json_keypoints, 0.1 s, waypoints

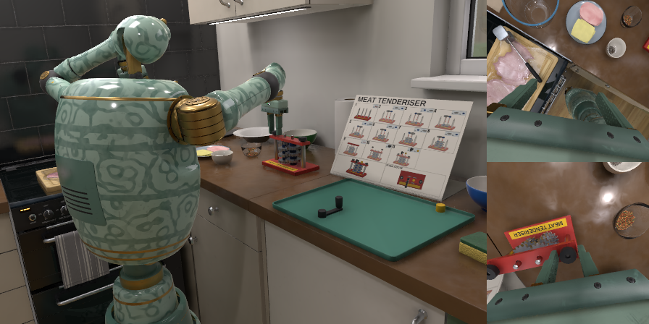R 630 -65 128, 0 1 -100, 33 94 1, 37. L 336 330 284, 29 0 -96, 0 -100 0, 110. Base. Camera -626 -937 446, 74 61 -27, 62 -78 -6
{"right": {"points": [629.9, -65.6, 248.4, 620.0, -91.4, 128.3, 639.0, -37.9, 128.6]}, "left": {"points": [300.9, 330.6, 398.6, 336.1, 265.5, 284.0, 336.2, 395.5, 283.8]}, "base": [0.0, 0.0, 0.000]}

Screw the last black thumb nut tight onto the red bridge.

{"right": {"points": [629.7, -66.5, 248.3, 634.0, -94.0, 128.2, 625.3, -37.8, 128.5]}, "left": {"points": [301.6, 329.6, 399.1, 336.3, 264.8, 284.1, 336.4, 394.8, 284.4]}, "base": [-0.1, 0.1, 0.000]}
